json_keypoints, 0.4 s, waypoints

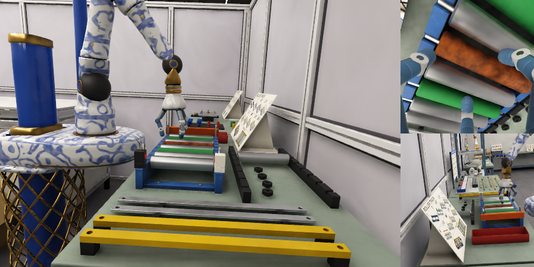R 357 29 110, 7 0 -100, 100 1 7, 85, tips 0 -51 147, 44 25 147, -44 25 147. Base. Camera 486 -872 286, -4 98 -19, 100 5 4
{"arm": {"points": [348.5, 28.7, 229.6, 304.4, 28.0, 106.2, 409.2, 29.5, 113.5], "thumb": [0.0, -50.8, 146.8], "index": [43.6, 25.3, 146.9], "middle": [-43.6, 25.2, 147.1]}, "base": [0.0, 0.0, 0.000]}

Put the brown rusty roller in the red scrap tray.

{"arm": {"points": [348.6, 28.9, 229.7, 310.5, 28.2, 106.7, 403.3, 29.5, 113.2], "thumb": [0.0, -61.8, 146.8], "index": [30.6, 18.3, 146.9], "middle": [-30.6, 18.2, 147.1]}}
